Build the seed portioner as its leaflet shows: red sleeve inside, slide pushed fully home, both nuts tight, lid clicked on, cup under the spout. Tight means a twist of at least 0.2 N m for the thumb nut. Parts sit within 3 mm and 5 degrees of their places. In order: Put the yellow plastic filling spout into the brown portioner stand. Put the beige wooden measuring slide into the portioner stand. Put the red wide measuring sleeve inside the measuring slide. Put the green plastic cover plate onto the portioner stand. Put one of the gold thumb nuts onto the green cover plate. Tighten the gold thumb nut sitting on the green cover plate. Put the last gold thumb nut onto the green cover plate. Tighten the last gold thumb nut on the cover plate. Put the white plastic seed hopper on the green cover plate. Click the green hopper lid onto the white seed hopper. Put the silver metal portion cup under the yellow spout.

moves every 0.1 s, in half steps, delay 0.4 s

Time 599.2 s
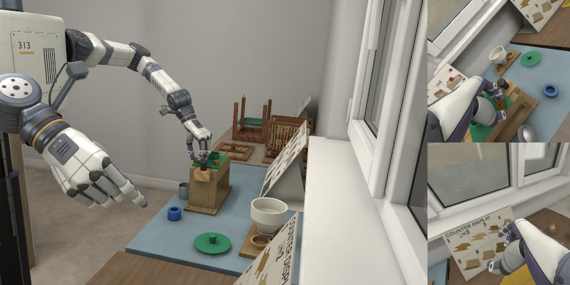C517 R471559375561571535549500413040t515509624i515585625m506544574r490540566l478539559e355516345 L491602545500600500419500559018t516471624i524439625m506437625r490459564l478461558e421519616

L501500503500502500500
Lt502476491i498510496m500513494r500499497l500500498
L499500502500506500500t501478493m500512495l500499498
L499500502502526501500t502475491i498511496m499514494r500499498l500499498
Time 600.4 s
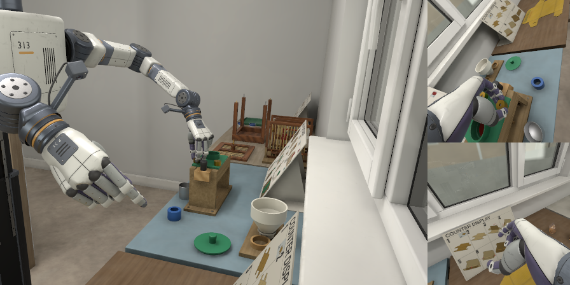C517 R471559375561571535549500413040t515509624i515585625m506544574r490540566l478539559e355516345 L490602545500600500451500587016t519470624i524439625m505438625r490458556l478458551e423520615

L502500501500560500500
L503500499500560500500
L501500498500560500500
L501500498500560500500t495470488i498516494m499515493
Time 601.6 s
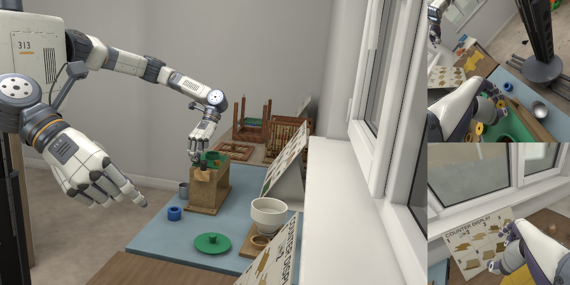C517 R471559375561571535549500413040t515509624i515585625m506544574r490540566l478539559e355516345 L491602545500600500553500585015t522469624i523438625m505440625r490458556l478458551e440530603

Lt490470487i498516494
Lt496480493i499511496m500509496
Lt501495499i500503499m500502499
Lt503501500i499498500m500498500
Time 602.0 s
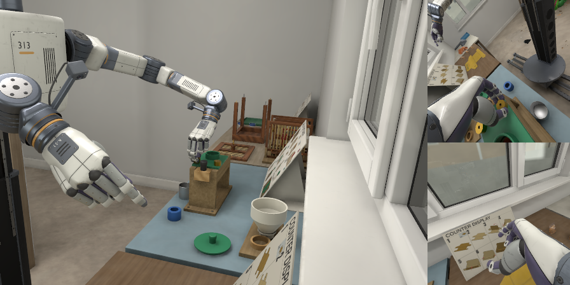C517 R471559375561571535549500413040t515509624i515585625m506544574r490540566l478539559e355516345 L491602545500600500549500587016t518470624i523438625m505439625r490458556l478458551e439530603

Lt502503500i499497500m500496500
Lt501506500i500493500m500492500r500500501l500500501
Lt499508500i500491500m501490500r500500503l500501504
Lt498504500i500494500m501494500r500501503l500501503
Li500498500r500502506l501502505
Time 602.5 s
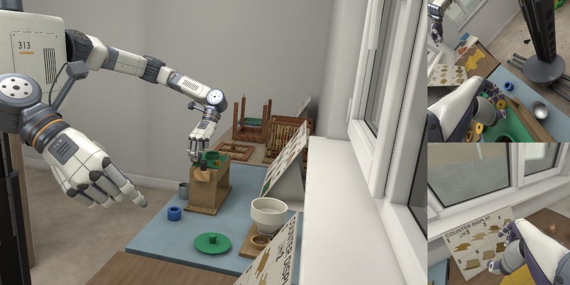C517 R471559375561571535549500413040t515509624i515585625m506544574r490540566l478539559e355516345 L491602545500600500550500587019t517472624i524437626m505438625r490458556l478458551e439530603

Ll500500503
Lt499499500r500500504l500500503
Lr500500502
L500498500r500500502l501500501
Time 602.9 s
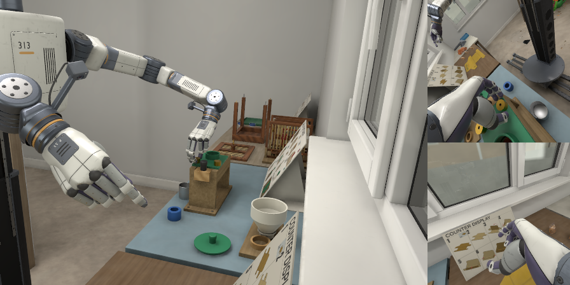C517 R471559375561571535549500413040t515509624i515585625m506544574r490540566l478539559e355516345 L490602545500600500550500587035t517479624i524428626m506429625r490458559l478459554e439530603

Ll501500501
L500494500r500500501
L500494500r500500501l500501501
hold
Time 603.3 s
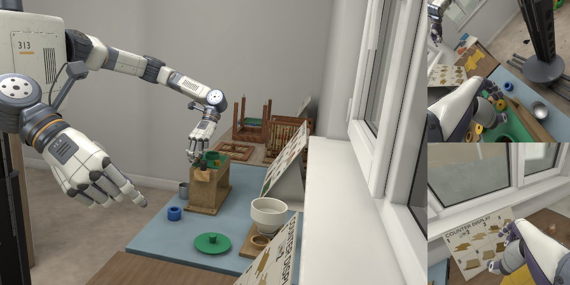C517 R471559375561571535549500413040t515509624i515585625m506544574r490540566l478539559e355516345 L491602545500600500550500587034t515478624i524429626m506429625r490459564l478460558e439530603

L500498500
hold
Ll501500500
hold
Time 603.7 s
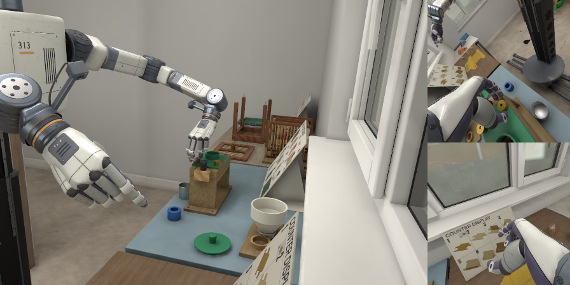C517 R471559375561571535549500413040t515509624i515585625m506544574r490540566l478539559e355516345 L491601545500600500550500587034t515478624i524429626m506429625r490460566l478461559e439529603

L500498500
L500494500
L500476500
L500454500
L500446500
L500452500
L498470499
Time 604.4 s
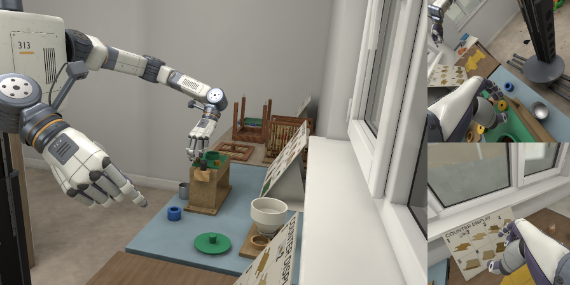C517 R471559375561571535549500413040t515509624i515585625m506544574r490540566l478539559e355516345 L491600545500600500550500587034t515478624i524429626m506429625r490460566l479461559e439529603

L500488500
hold
hold
hold
